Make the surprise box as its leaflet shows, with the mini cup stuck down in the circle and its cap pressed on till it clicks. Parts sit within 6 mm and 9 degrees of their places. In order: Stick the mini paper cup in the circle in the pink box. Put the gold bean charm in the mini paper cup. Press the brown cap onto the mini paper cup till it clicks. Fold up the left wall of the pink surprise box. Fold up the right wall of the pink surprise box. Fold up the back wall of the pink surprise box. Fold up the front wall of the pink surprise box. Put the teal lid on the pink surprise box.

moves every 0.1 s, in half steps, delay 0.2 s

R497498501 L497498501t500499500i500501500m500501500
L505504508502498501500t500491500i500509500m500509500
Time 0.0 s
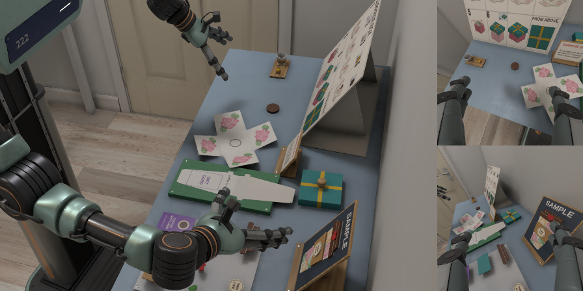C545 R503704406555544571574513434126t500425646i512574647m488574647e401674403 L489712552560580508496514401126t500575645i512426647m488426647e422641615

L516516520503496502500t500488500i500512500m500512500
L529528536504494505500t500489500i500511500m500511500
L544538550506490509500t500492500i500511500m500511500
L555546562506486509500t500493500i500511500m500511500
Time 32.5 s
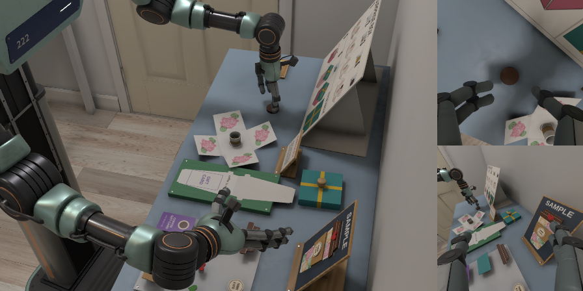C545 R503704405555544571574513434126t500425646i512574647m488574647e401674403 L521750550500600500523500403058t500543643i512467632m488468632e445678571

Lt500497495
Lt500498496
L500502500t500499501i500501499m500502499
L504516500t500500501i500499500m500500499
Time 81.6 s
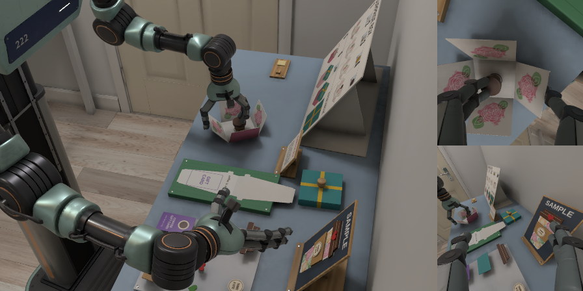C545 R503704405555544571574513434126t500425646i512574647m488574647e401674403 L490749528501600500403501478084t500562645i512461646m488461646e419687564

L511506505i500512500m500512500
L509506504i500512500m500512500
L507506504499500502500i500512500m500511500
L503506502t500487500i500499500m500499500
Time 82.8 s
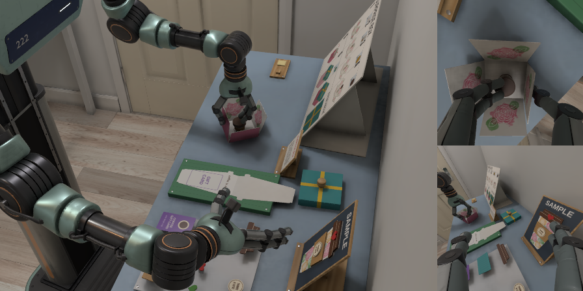C545 R503704405555544571574513434126t500425646i512574647m488574647e401674403 L495750529497600499403497477036t500538645i512484645m488485645e425686564

Lt500495499i500505500m500505500
Lt500495499i500505500m500505500
Lt500495499i500505500m500505500
Lt500496500i500504500m500504500
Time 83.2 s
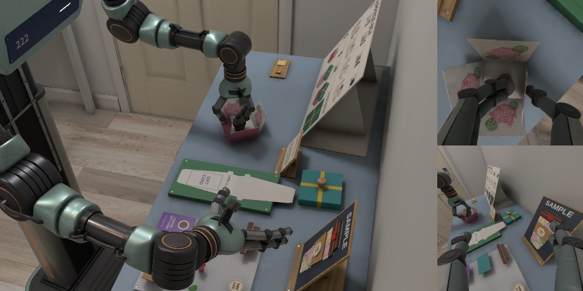C545 R503704405555544571574513434126t500425646i512574647m488574647e401674403 L495750529497600499403497478026t500533645i512490644m488491644e425686564

Lt500496500i500504500m500504500
L499500502t500496500i500504500m500504500
Lt500496500i500504500m500504500
Lt500496500i500504500m500504500
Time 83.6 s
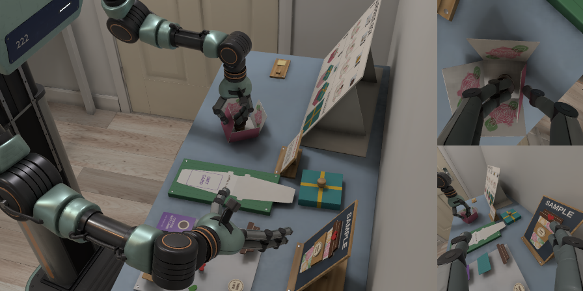C545 R503704405555544571574513434126t500425646i512574647m488574647e401674403 L495750529496600499403496478015t500528644i512495644m488496644e425686564

Lt500496500i500504500m500504500
hold
Lt500494502i500487502m500487502
Lt500493502i500484502m500484502
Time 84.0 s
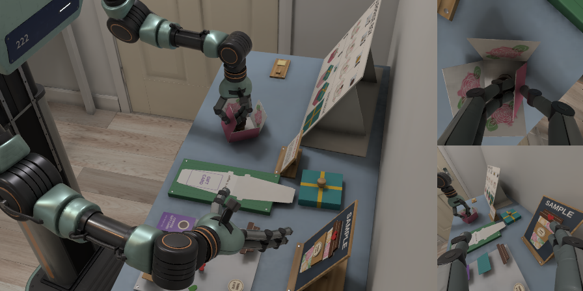C545 R503704405555544571574513434126t500425646i512574647m488574647e401674403 L495750529496600499403496478008t500524644i512499644m488500644e425686564

Lt500493501i500483502m500483502
Lt500497500i500483502m500483502
Li500485502m500484502
Li500488502m500486502
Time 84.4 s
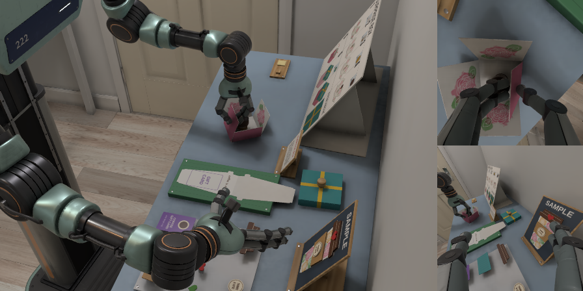C545 R503704405555544571574513434126t500425646i512574647m488574647e401674403 L495750529496600499403496478012t500517646i512488645m488488645e425686564

Li500491502
Li500494502m500493502
Li500496503m500495503
Li500497503m500496503
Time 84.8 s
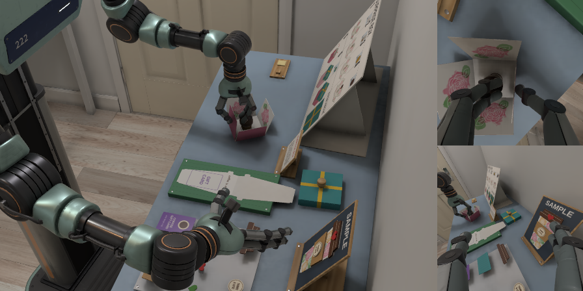C545 R503704405555544571574513434126t500425646i512574647m488574647e401674403 L495749529497600499403496478021t500517646i512479646m488479645e425686564

Li500498503m500498503
Li500499502m500498502
Li500499502m500499502
Li500500501m500499501
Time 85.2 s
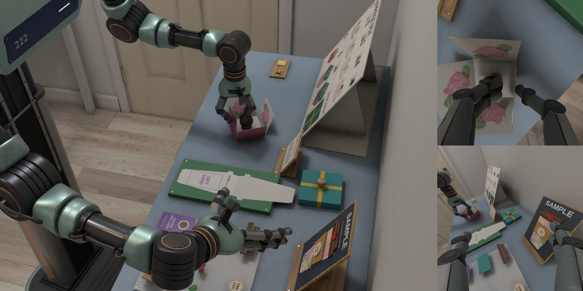C545 R503704405555544571574513434126t500425646i512574647m488574647e401674403 L495749529497600499403497478020t500517646i512480647m488480647e425686564

Lm500499501
Li500500501m500500501
R496500500t500503500i500497500m500497500 L494506501t500504500i500497501m500496501
R478504498497508505500t500512500i500489500m500489500 L481504497502500494500t500512499i500487500m500487500
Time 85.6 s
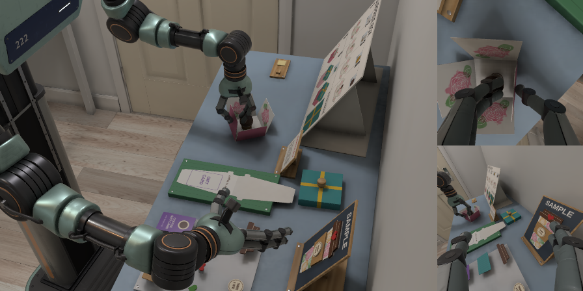C545 R503704405555544571574513434126t500425646i512574647m488574647e401674403 L495749529497600499403497478018t500517646i512481647m488481647e425686564

R458508494491516511500i500488500m500488500 L466502494503500488500t500520500i500476500m500478500
R439512491487520516500t500510499i500489499m500489499 L453498491t500524500i500471499m500472499
R428512489486524517500t500507499i500490499m500490499 L452494490t500521500i500467496m500466496
R427516491485526519500t500506500i500489500m500489500 L462492489i500481497m500485498
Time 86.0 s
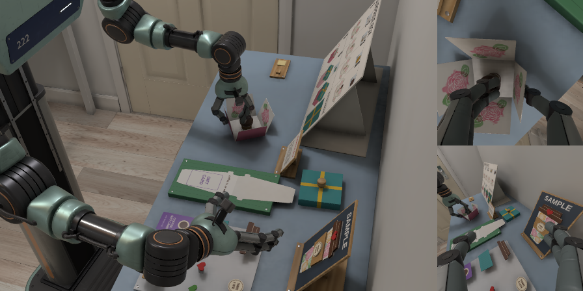C545 R498705404558550565569514429109t500436646i512562647m488562647e391680405 L491749528503600501403503478048t500532646i512467648m488467647e417687564

R430516490485524519500t500506500i500488500m500488500 L474494493499500502500i500497500m500498500
R433516490485524519500t500506500i500488500m500488500 L488486497i500507501m500506501
R429518488485526519500t500508500i500488500m500488500 L499476502m500505501
R428518489485526519500t500508500i500495500m500495500 L505462503
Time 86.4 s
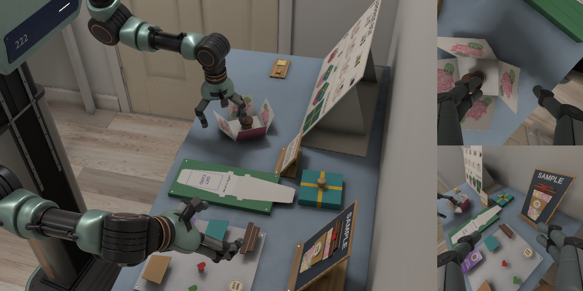C545 R484709402560562550555514417091t500443646i512551647m488551647e378684407 L484748527503600501403503477085t500548646i512444645m488446646e412687563

R427516491485524519500t500509500i500495500m500495500 L509452501t500499500i500504501m500504501
R430516490485524519500t500509500i500496500m500496500 L516454489498496499500t500492500i500511501m500512500
R431518489485524519500t500504500i500499500m500499500 L529462474495490497500t500491500i500513500m500512500
R431518489485526519500i500495500m500495500 L547460454492482495500t500492500i500512500m500512500
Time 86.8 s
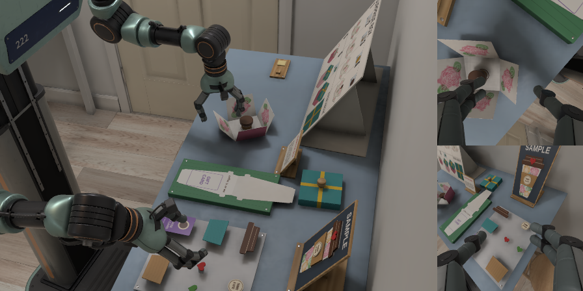C545 R469713399558575531536511407072t500452646i512541647m488541647e363686409 L485741527502600500403502478080t500548646i512452646m488452647e414687565

R434516488485524519500t500502500i500499500m500499500 L559458443490476493500t500493500i500512500m500512500
R442516491487520516500i500499500m500499500 L567462434488474492500t500489500i500505500m500505500
R454512494490516512500t500504500i500498500m500498500 L569472430488474492500t500494500i500505500m500505500
R473506497493510507500t500501500i500499500m500499500 L570482429487474491500t500495500i500504500m500504500
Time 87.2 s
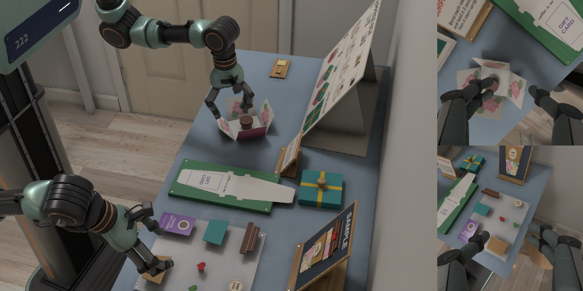C545 R453717396550586510515503401063t500458646i512537647m488537647e349686413 L496732516507600495407504464053t500537646i512468647m488468647e425688554

R490500501498504503500t500503500i500498500m500498500 L574490426487472491500t500498499m500503499
Rt500502500i500501500m500501500 L573496428487472491500t500496499i500503499m500504499
R500498500 L572498430488472490500t500498500i500501500m500501500
L570500429488472490500t500497500i500502500m500502500
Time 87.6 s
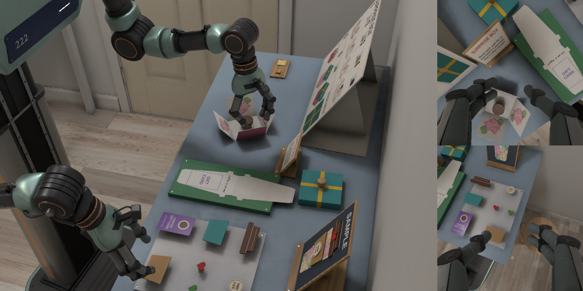C545 R449719395547588504509500400059t500460646i512536647m488536647e347686415 L512729500514598487416505445042t500531645i512472647m488472646e435687539

L570504429486472489500t500500501i500499500m500499500
L571514427486472489500m500499500
L568524432487472491500t500501500i500499500
L567534434487474491500
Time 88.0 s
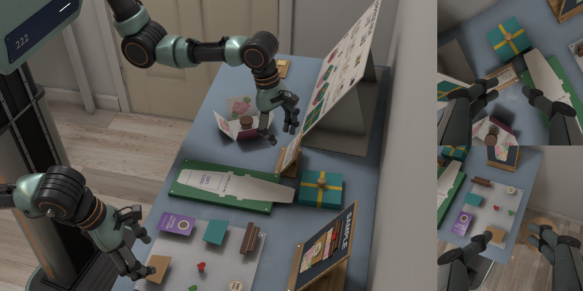C545 R449719395547588505509500400059t500461646i512537647m488537647e347686415 L526729487522596483428504431038t500528645i512473647m488473646e441684530

L562540440488476490500
L544536457491482492500
L528526471493488496500
L513514487497494498500
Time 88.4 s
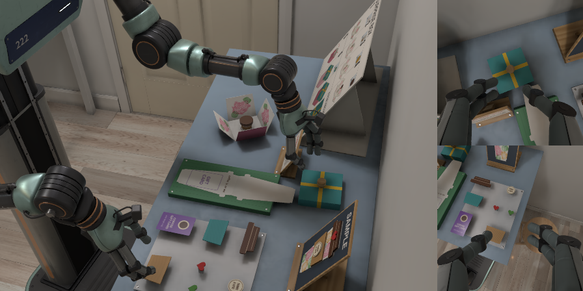C545 R449719395547588505509500400059t500461646i512537647m488537647e347686415 L540736472531593479442501418040t500529645i512472646m488472646e451678520

L504504498
hold
hold
hold
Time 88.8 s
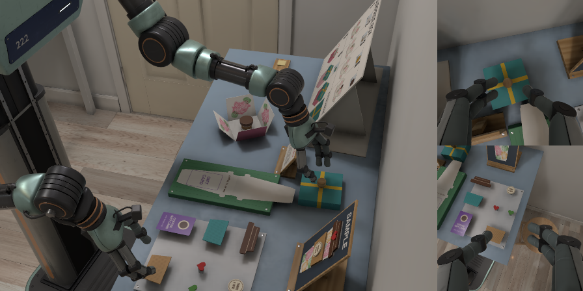C545 R449719395547588505509500400059t500461646i512537647m488537647e347686415 L544740468534592479447500415040t500529645i512472646m488472646e454675517

hold
R498498503
L501498503
hold
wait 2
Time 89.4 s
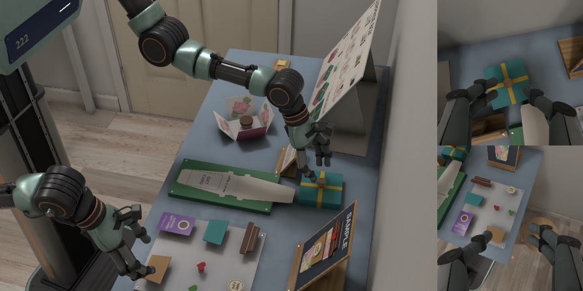C545 R449719395547588505509500400059t500461646i512537647m488537647e347686415 L545740468534591479447500415040t500529645i512472646m488472646e454675517

L504514498
L509528497500498500500
L511534498
L508532498499498497500t500496500i500504500m500504500
L503528499t500495500i500505500
